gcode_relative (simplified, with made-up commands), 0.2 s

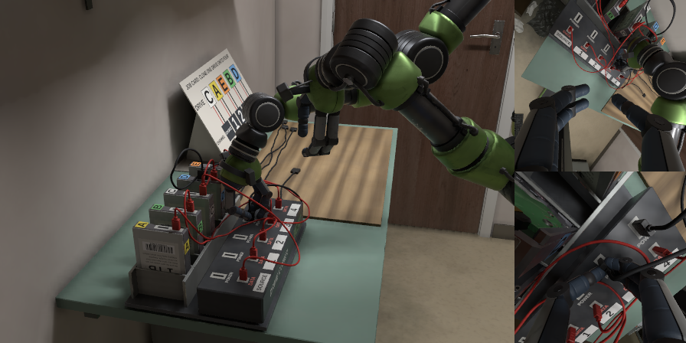R 620 113 87, -7 -13 -99, -65 -75 14, 2, tips 0 0 141, 12 14 144, -12 24 147. L 470 222 322, 26 -27 -93, 52 -77 37, 31, tips 0 25 145, 12 -23 147, -12 -23 146. Base. Camera 304 1122 690, 25 -87 -43, -96 -27 -2

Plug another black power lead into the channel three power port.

T1 G91 G1 X0.0 Y0.0 Z0.0 A0.0 B0.0 C0.0 S0.0
